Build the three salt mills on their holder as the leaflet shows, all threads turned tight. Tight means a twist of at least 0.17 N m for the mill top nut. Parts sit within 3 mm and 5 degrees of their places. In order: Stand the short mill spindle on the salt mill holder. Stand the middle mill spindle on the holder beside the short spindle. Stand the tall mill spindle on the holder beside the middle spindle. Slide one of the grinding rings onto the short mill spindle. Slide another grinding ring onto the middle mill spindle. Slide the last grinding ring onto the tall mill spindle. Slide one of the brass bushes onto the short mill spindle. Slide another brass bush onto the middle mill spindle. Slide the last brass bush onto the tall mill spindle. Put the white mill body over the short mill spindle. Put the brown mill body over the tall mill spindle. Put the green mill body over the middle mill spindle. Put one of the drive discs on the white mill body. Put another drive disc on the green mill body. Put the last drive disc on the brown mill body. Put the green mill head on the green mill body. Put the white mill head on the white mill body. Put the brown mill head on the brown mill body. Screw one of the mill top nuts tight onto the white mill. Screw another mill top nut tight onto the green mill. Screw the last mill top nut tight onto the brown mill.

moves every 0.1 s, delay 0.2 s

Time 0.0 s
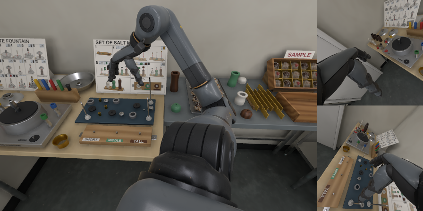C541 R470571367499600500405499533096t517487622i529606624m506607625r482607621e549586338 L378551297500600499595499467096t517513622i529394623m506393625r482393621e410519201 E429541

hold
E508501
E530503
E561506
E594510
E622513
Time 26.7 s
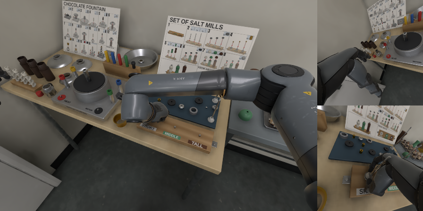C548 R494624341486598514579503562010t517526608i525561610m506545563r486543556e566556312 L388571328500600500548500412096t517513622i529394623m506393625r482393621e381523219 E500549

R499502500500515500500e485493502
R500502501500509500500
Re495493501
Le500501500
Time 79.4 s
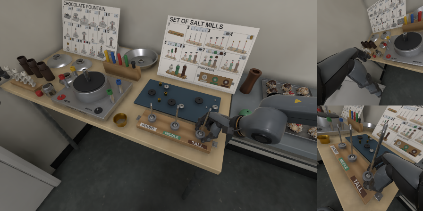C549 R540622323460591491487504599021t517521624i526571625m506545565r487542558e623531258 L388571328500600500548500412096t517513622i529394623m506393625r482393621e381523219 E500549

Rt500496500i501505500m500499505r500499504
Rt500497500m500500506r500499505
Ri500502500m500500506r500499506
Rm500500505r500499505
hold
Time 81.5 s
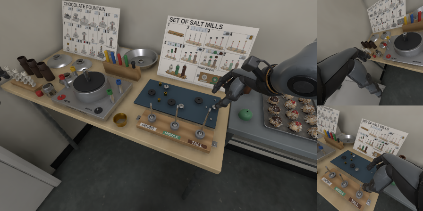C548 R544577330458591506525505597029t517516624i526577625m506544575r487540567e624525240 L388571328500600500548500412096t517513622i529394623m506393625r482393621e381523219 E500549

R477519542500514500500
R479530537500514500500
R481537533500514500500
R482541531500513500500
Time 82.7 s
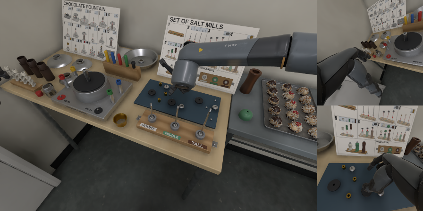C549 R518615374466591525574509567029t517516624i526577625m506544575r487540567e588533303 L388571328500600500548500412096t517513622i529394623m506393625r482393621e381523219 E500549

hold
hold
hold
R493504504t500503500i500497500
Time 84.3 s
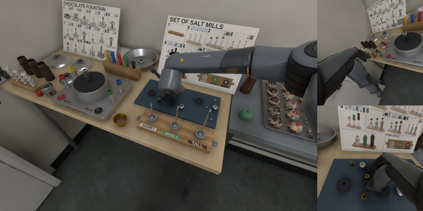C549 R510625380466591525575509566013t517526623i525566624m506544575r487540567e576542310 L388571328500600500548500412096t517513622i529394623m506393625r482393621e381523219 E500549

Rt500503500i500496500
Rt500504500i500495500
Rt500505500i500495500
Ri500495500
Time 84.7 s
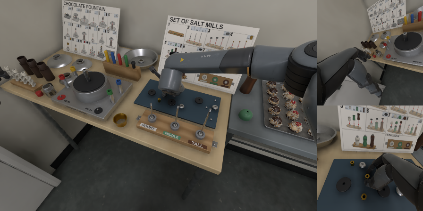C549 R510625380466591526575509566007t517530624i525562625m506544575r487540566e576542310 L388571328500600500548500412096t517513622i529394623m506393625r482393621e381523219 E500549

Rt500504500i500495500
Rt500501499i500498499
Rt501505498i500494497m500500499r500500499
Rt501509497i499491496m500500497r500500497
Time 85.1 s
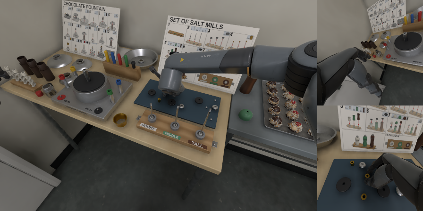C549 R510625380466591526575509566002t517533624i524558626m506544575r487540566e576542310 L388571328500600500548500412096t517513622i529394623m506393625r482393621e381523219 E500549

Rt501511497i499491497
R500494499m500500497r500500497
R500483499500501500500m500500497r500500497
R497473492500503500500t503508498m500500497
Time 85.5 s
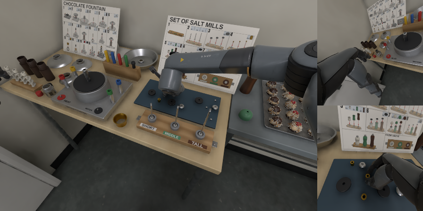C549 R510625380466591525575509566000t516534623i524557625m506544572r487540564e576542310 L388571328500600500548500412096t517513622i529394623m506393625r482393621e381523219 E500549

R491469478500508500500i499490496m500500497r500500497
R485468465500512500500
R482469459500515499500m500500497r500501497
R481470456500516499500
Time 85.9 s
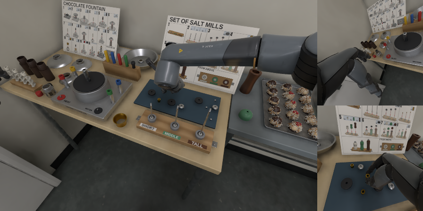C549 R507613373468590529580509560000t516534623i524557625m506544568r487540560e576536309 L388571328500600500548500412096t517513622i529394623m506393625r482393621e381523219 E500549

R481470455499516500500
R481470455499516500500i499491497m500500497r500501498
R481470456499516500500
R483477461499514500500e476487500
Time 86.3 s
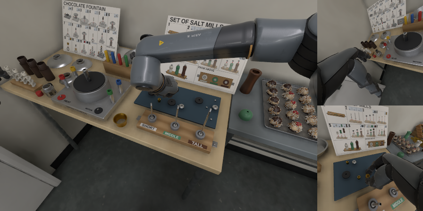C549 R500600355475590535591510539000t516534623i524557624m506544566r487541558e571529309 L388571328500600500548500412096t517513622i529394623m506393625r482393621e381523219 E500549

R488492472500510499500e478487499
R493503484500505499500e484491499
R498504494499502500500e493495499
Rt504509497m500501500r500501500e498499500
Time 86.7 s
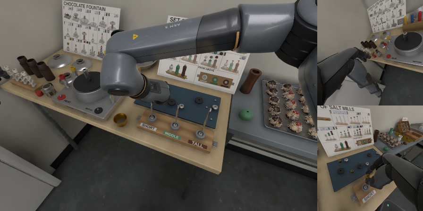C548 R494593340482590539597509523000t516534623i524557625m506544563r486542556e561523309 L388571328500600500548500412096t517513622i529394623m506393625r482393621e381523219 E500549

hold
hold
R499505500
R499509500
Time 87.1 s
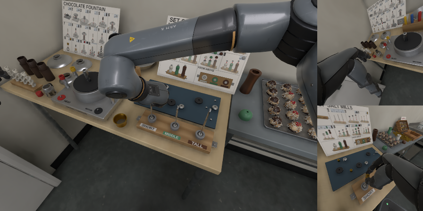C549 R494594340483591539597509522000t517534623i524557625m506545563r486543556e559523309 L388571328500600500548500412096t517513622i529394623m506393625r482393621e381523219 E500549

R500510500
R501508500
R501504500
R500501500
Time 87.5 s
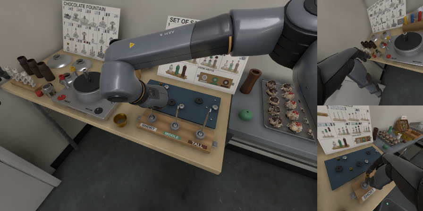C549 R494598339483591538597509522000t517534623i524557625m506545563r486543556e559524309 L388572328500600500548500412096t517513622i529394623m506393625r482393621e381523219 E500549

hold
hold
R500513500
R500528500
R500537500
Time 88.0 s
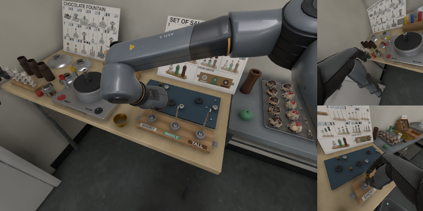C549 R494598340482591538597509522000t517534623i524557625m506545563r486543556e559525310 L388571328500600500548500412096t517513622i529394623m506393625r482393621e381523219 E500549

R500539500
R501532499
R501520499
R500509499
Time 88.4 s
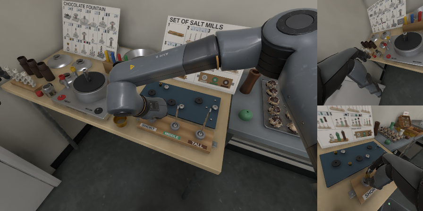C549 R494613340483591538597509522000t517534623i524557625m506545563r486543556e555532311 L388571328500600500548500412096t517513622i529394623m506393625r482393621e381523219 E500549

hold
hold
Rt502507498i499493497
Rt501502499i500498499
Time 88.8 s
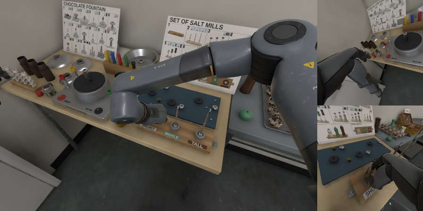C549 R494618340482591539597509522000t517534623i524557625m506545563r486543556e554535312 L388571328500600500548500412096t517513622i529394623m506393625r482393621e381523219 E500549

Rt500499500i500501500
Rt500499500i500501500
Rt500498500i500502500
Rt500498500i500502500
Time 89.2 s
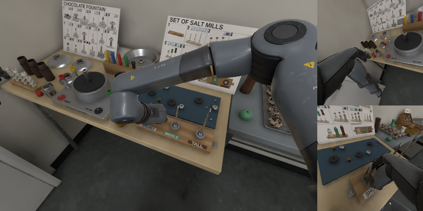C549 R494618340482591538597510522003t516533623i525558625m506545563r486543556e554535312 L388571328500600500548500412096t517513622i529394623m506393625r482393621e381523219 E500549

Rt500495500i500506500m500500502r500499502
Rm500499506r500499505
Rt500497500m500498507r500499505
Rm500499507r500499505
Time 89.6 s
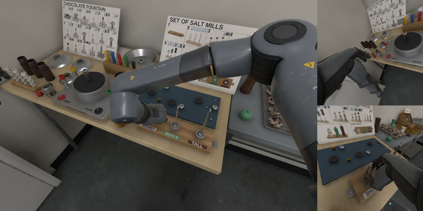C549 R494618340482591538597510522008t516529623i525562625m506545564r486543557e554535312 L388571328500600500548500412096t517513622i529394623m506393625r482393621e381523219 E500549

Rm500500506r500499505
Rt500500501r500499504
Rr500499503
hold
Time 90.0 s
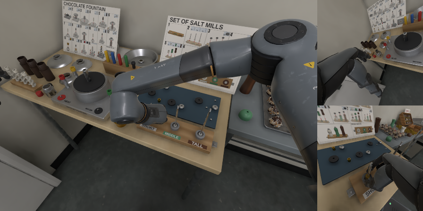C549 R494618340482591538597510522010t516528623i525565625m506543573r487541564e554535312 L388571328500600500548500412096t517513622i529394623m506393625r482393621e381523219 E500549

R501498499
R502493492
R503486485
R504477484
R503468488
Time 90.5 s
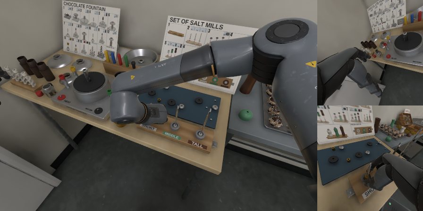C549 R494617338482591538597510522010t516528624i525565625m506544574r487540566e555534312 L388572328500600500548500412096t517513622i529394623m506393625r482393621e381523219 E500549

R502460495
R502455504500499499500
R505461519
R508472533
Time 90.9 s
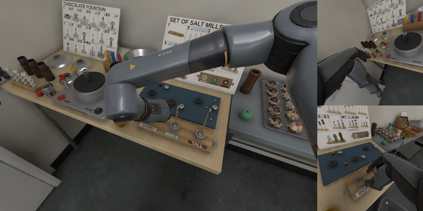C549 R496604333482591539597510522010t516528624i525565625m506544574r487540566e559527310 L388571328500600500548500412096t517513622i529394623m506393625r482393621e381523219 E500549

R511488543500499500500
R513501547500499500500
R513512547
R512520545500499500500
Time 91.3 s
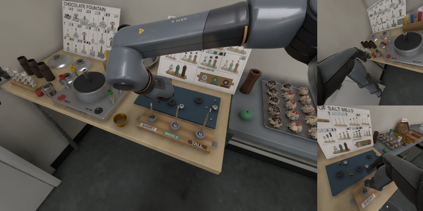C548 R499591346482591538597509524010t516528624i525565625m506544574r487540566e564521308 L388571328500600500548500412096t517513622i529394623m506393625r482393621e381523219 E500549

R511526542
R511529540501499499500
R511531539
R510531539501499500500
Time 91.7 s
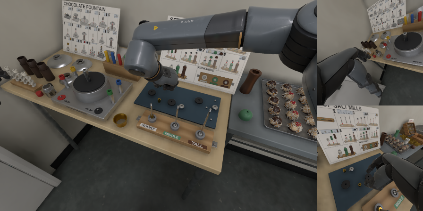C549 R504598365482591537597509524010t516528624i525565625m506544574r487540566e565527310 L388571328500600500548500412096t517513622i529394623m506393625r482393621e381523219 E500549

R509531538
R507531536500499500500
R500527529
R494520520501499500500
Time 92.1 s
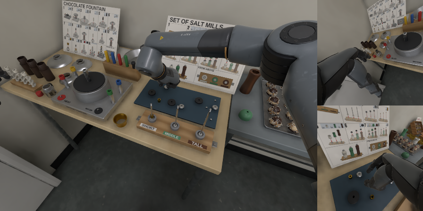C549 R508611383482591537596508525010t516528624i525565625m506544574r487540566e560537312 L388571328500600500548500412096t517513622i529394623m506393625r482393621e381523219 E500549

R494511510
R497504502
hold
hold
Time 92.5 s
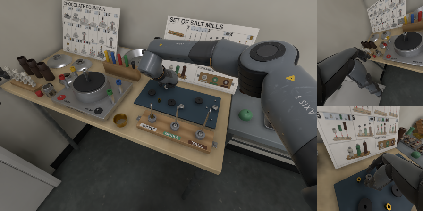C549 R507620392482591537596508526010t516528624i525565625m506544574r487540566e553545313 L388572328500600500548500412096t517513622i529394623m506393625r482393621e381523218 E500549

R495505507
R489509513500500501500
R489512511
R493512507
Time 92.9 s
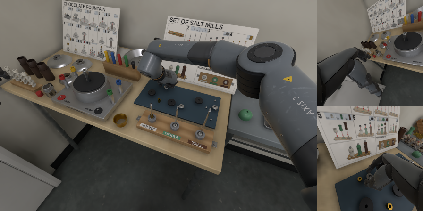C549 R506621393482591537596508526010t516528624i525565625m506544574r487540566e551546313 L388571328500600500548500412096t517513622i529394623m506393625r482393621e381523219 E500549

R498508503
hold
R501500500
Rt501500500
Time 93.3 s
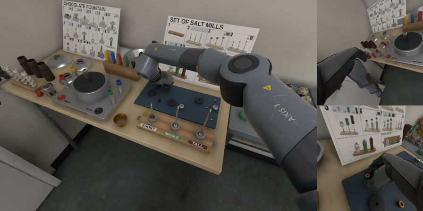C549 R503625397481591537596509526010t516528624i525565625m506544574r487540566e545551312 L388572328500600500548500412096t517513622i529394623m506393625r482393621e381523219 E500549

Rt501504500i500498500
Rt500506500i499495500
Rt500506500
Rt500506500i500495500
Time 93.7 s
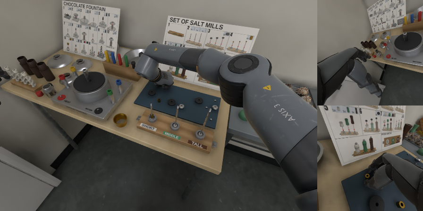C549 R503625397481591537596509526010t517528624i525565625m506544574r487540566e545551312 L388571328500600500548500412096t517513622i529394623m506393625r482393621e381523219 E500549

Rt500506500i500495500
Rt500502500i500498500
Rt500505498i500496498
Rt500509497i499492497m500500497r500500497
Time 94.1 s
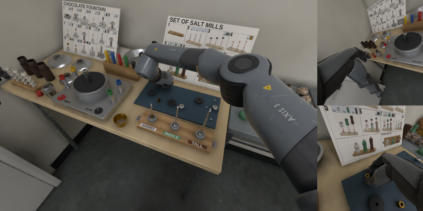C549 R503625397481591537596509526002t517534624i525560625m506544574r487540566e545551312 L388571328500600500548500412096t517513622i529394623m506393625r482393621e381523219 E500549

R500499500t501506498i500494498
R500490500t501504499i500496499m500500497r500500497
R501479497m500500497r500500497
R503473486m500500497
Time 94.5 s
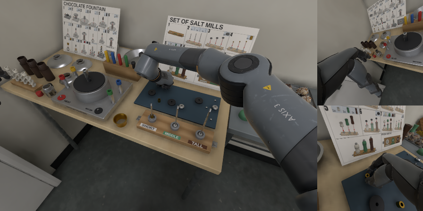C549 R503625397481591537596509526000t516535624i525559625m506544572r487540564e545551312 L388571328500600500548500412096t517513622i529394623m506393625r482393621e381523219 E500549

R505473473m500500497r500501498
R508475464500501500500t502505498i500495498
R509476458t502506498i500494498m500500498r500501498
R509477456t502507498i500493498m500501498r500501498
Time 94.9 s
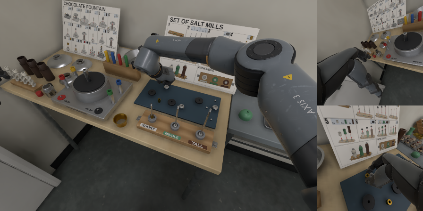C549 R504615391481591538596509527000t516535624i525559625m506544569r487540561e553542313 L388572328500600500548500412096t517513622i529394623m506393625r482393621e381523219 E500549

R509477456499501500500t501508498m500500498r500501498
R509477456499502500500t501509498i499491497m500501498r500501498
R509477456t502510497i499490496m500501498r500501498
R508476456m500501498
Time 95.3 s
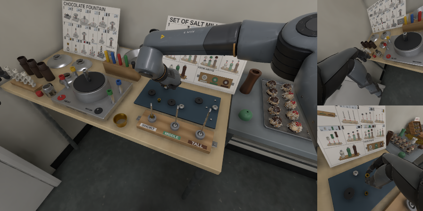C549 R508605372482591538596509526000t517535623i525559625m506544566r487542559e566531310 L388571328500600500548500412096t517513622i529394623m506393625r482393621e381523219 E500549

R508476456499501500500t503510497i499489496
R509477456
R509477456499502499500
R509477456
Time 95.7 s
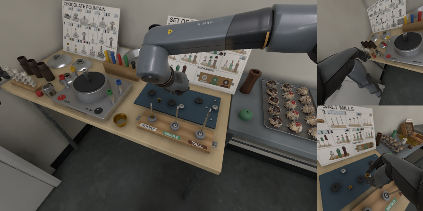C549 R512595353482590538597509524000t516536623i524558625m506545564r486543557e575522306 L388571328500600500548500412096t517513622i529394623m506393625r482393621e381523219 E500549

R508479458
R506492470500501500500
R503504483
R501507492t503509498i499491497r500500499
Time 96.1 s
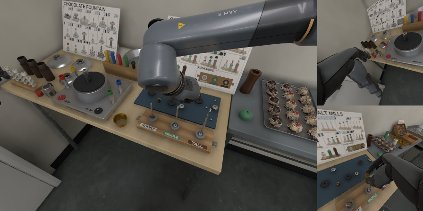C549 R516585334483591539597509523000t516536623i524558625m506545564r486543557e582516300 L388571328500600500548500412096t517513622i529394623m506393625r482393621e381523219 E500549

Rt503506499i499494498
R500501500499500500500t503505499i499495499m500499501r500499501
Rm500499502r500499503
Rm500499503
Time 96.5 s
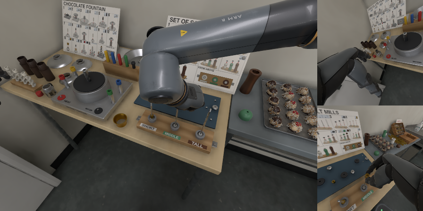C549 R517587329483591539597509522000t516535624i525558625m506545564r486543556e582516300 L388572328500600500548500412096t517513622i529394623m506393625r482393621e381523218 E500549

R499504500
R498509500
R499510500
R500508500
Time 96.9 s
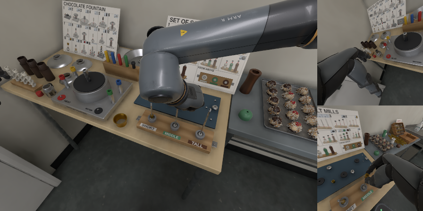C549 R517587330483591538597509522000t517535624i525559625m506544567r487542559e582517301 L388571328500600500548500412096t517513622i529394623m506393625r482393621e381523219 E500549

hold
hold
R500500500
hold
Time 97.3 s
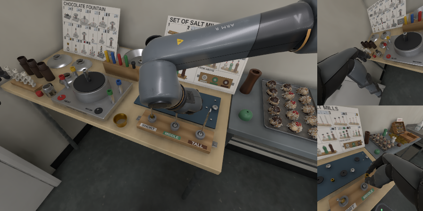C549 R517591330483591538597509522000t517535624i525559625m506544567r487542559e581518302 L388571328500600500548500412096t517513622i529394623m506393625r482393621e381523219 E500549

R500502500
R500512500
R500525500
R500535500e491512508
R501540500e490516509
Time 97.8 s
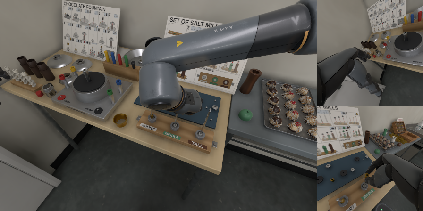C549 R517593330483591538597509522000t517535624i525559625m506544567r487542559e581519302 L388571328500600500548500412096t517513622i529394623m506393625r482393621e381523219 E500549

R500540499i499494497r500500501
R500538499t501507498i499493497
R500528500t501508498i499492497m500500499r500500499
R501518500t501509497i499491497m500501498r500500498
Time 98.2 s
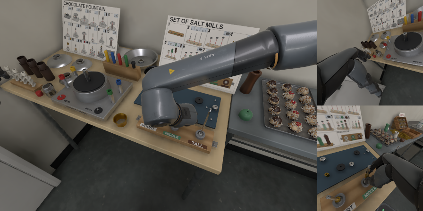C549 R517609330483591538597509522000t517535624i525559625m506544567r487542559e577526306 L388571328500600500548500412096t517513622i529394623m506393625r482393621e381523219 E500549

R500509499t502508498i499492498
Rt502505499i499495499
Ri499494498m500500501
Rt501506498i499492497r500500501
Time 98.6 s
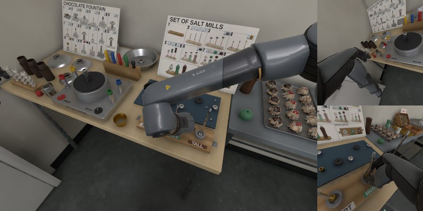C549 R517618330483591538597509522000t517536624i525558625m506545565r487542558e574531308 L388571328500600500548500412096t517513622i529394623m506393625r482393621e381523219 E500549

Rt501507498i499491497m500499500r500501500
Rm500500499 Lm500507500r500502500
Rt502507498i499492497r500500499 Lm500533495r502520501
Rr500500499 Lm500555474r504551488
